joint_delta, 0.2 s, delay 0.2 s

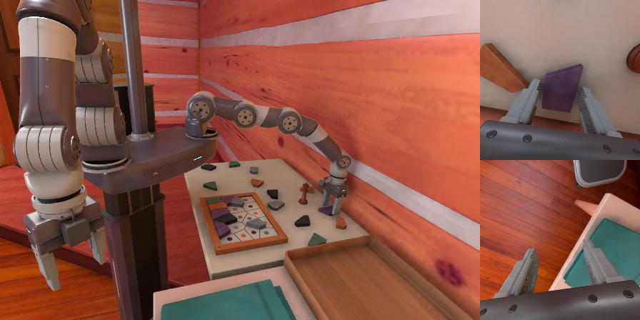R joints 38 11 24 115 0 30 -37, 307 -381 251, -1 0 -100, 1 100 0, 65. L joints 36 96 -14 46 0 51 21, 507 513 28, -1 0 -100, -84 55 1, 57. Torso joints 891. Base. Camera 731 -504 614, -53 76 -38, 80 59 5

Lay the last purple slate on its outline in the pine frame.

L500515501482500502500500 B500500500
